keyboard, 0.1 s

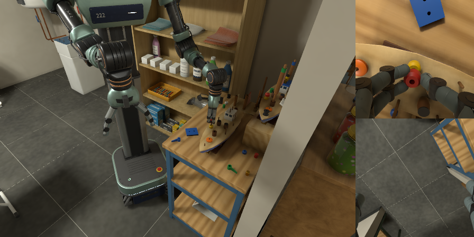R -159 432 512, 0 100 0, 92 0 38, 126, tips 0 -75 146, 12 74 147, -12 74 147. L 174 656 828, 0 100 -7, 30 6 95, 12, tips 0 14 145, 12 -14 146, -12 -15 146. Base. Camera 785, 0 62 79, 100 0 0

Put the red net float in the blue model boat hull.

L> f5 x12
